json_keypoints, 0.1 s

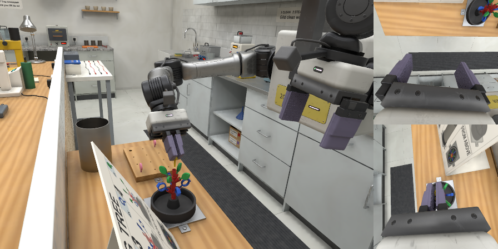R 524 64 1018, 0 74 -68, 100 1 0, 6. L 388 296 1159, 16 -7 -99, -16 -99 4, 94. Camera 728 566 1306, -39 -85 -37, -92 40 4
{"right": {"points": [524.5, -24.6, 1098.8, 511.1, 63.8, 1017.7, 536.9, 63.9, 1017.7]}, "left": {"points": [368.9, 303.8, 1277.4, 378.4, 239.7, 1161.4, 397.0, 352.1, 1156.8]}}

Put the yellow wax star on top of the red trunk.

{"right": {"points": [524.8, -25.1, 1094.6, 511.6, 63.3, 1013.5, 537.0, 63.4, 1013.5]}}
